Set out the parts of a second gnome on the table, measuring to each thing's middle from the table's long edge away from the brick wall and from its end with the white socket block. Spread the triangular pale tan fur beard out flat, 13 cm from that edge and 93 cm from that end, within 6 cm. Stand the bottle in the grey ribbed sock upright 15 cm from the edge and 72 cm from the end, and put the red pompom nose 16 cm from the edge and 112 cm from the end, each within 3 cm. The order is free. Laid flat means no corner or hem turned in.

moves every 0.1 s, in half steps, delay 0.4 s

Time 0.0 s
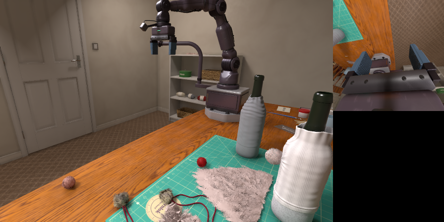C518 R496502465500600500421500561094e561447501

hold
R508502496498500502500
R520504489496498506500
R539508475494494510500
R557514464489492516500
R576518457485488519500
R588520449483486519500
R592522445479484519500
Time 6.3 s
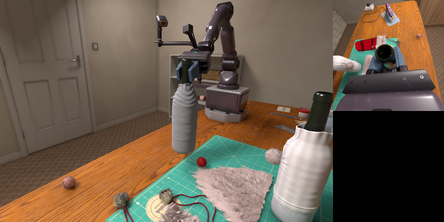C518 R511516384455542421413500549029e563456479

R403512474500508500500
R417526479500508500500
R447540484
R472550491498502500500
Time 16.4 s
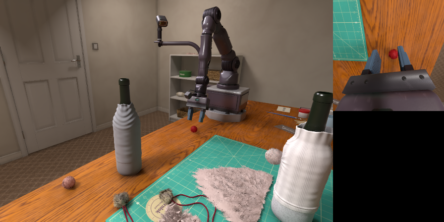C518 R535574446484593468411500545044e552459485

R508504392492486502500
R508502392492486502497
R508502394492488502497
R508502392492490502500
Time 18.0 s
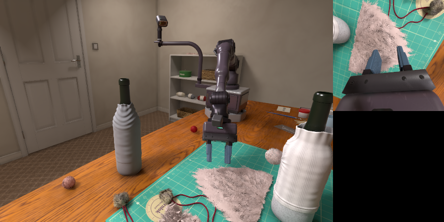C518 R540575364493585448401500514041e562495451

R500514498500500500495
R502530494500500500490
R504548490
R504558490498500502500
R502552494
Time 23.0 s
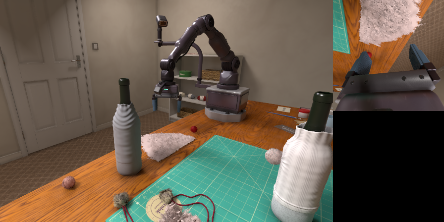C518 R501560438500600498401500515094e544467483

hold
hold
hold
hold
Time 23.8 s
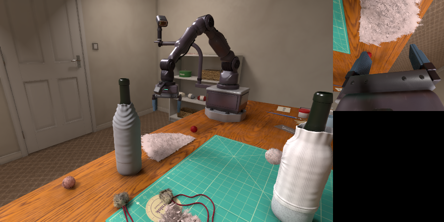C518 R501560438500600498401500515094e544467483

done
